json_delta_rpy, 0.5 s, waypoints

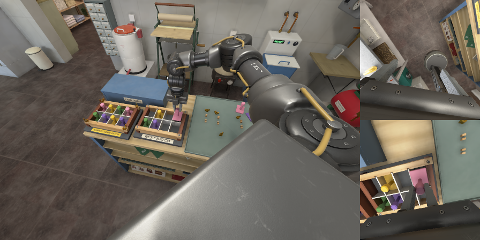R 555 -351 1005, 0 0 -100, -76 -65 0, 24. L 415 481 1359, 0 0 -100, 0 -100 0, 110. Base. Head -36 53. Camera 111 -44 1606, 49 -36 -80, -59 -81 0

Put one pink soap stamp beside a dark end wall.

{"right": {"position": {"x": 0.4, "y": -1.0, "z": -15.8}, "grip": 0.16}, "left": {"position": {"x": -0.3, "y": -0.1, "z": 0.1}}}
